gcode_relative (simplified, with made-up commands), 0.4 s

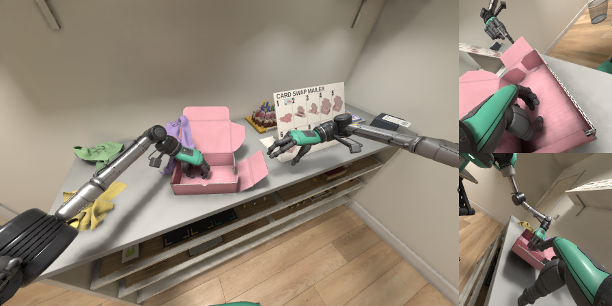R 535 -250 109, -1 50 -86, -4 86 50, 96, tips 15 -13 123, 24 103 125, 7 107 125, -10 40 66, -21 39 60. L 563 75 16, 1 -1 -100, 0 100 -1, 24, tips 17 -33 121, 24 -75 124, 6 -69 123, -10 -41 63, -21 -39 57. Base. Head -6 33. Camera 147 -10 490, 75 -8 -66, -10 -99 1

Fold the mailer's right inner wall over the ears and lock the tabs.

T2 G91 G1 X0.0 Y0.4 Z-1.1 A0.0 B0.0 C0.0 S53.5
T2 M100 (thumb) -1.8 25.5 4.6
T2 M100 (index) 0.6 -14.4 2.8
T2 M100 (middle) 0.0 -11.2 3.2
T2 M100 (ring) 0.1 0.0 1.4
T2 M100 (little) 0.1 0.3 2.4
